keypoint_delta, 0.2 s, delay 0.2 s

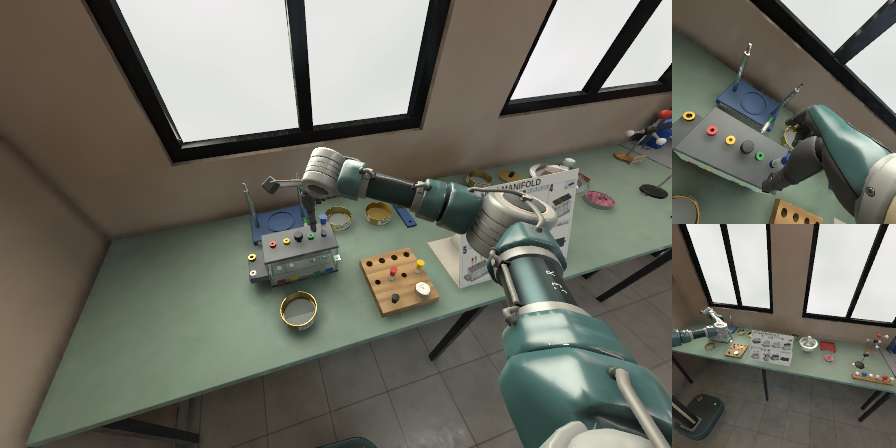R -73 467 491, -4 100 -1, -28 -1 96, 67, tips 15 -9 124, 16 102 125, 6 43 75, -10 40 65, -21 39 59. Base. Head -12 46. Camera 702, 0 72 69, 100 0 0

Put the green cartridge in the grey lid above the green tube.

R500498498513500515497499490t499509500i499492500m500500500r500500500l500500500 B500500500
